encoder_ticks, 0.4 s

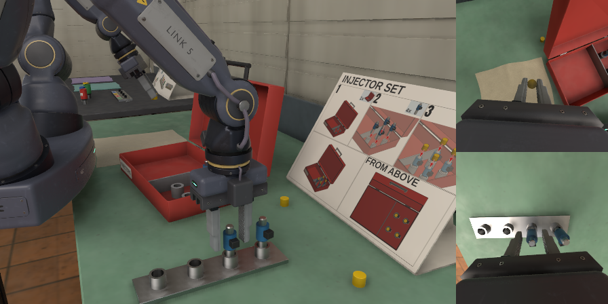R joints 31 39 16 102 -46 43 -92, 448 -333 58, 0 0 -100, 95 31 0, 42. L joints 4 -10 -23 143 -16 12 -24, 321 308 185, 50 -5 -87, -10 -100 0, 18. Torso joints 568. Base. Camera 364 -840 382, 15 93 -33, 99 -17 -1
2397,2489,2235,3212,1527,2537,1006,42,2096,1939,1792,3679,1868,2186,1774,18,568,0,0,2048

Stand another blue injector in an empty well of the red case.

2397,2488,2235,3212,1527,2537,1006,13,2096,1939,1792,3678,1868,2186,1774,10,568,0,0,2048
